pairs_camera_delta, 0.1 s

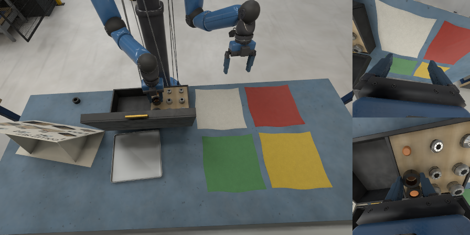R -103 -94 815, 4 53 84, 100 -8 1, 45. L 280 -221 737, 6 73 68, 100 -9 0, 94. Base. Camera 788, -4 -46 -89

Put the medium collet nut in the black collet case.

R: position x=+0 y=+3 z=+7 rotation rx=-0.1 ry=+0.0 rz=+0.0 grip=-10 | L: position x=+0 y=+0 z=+0 | base forward=+0 left=+0 turn_left=+0.0
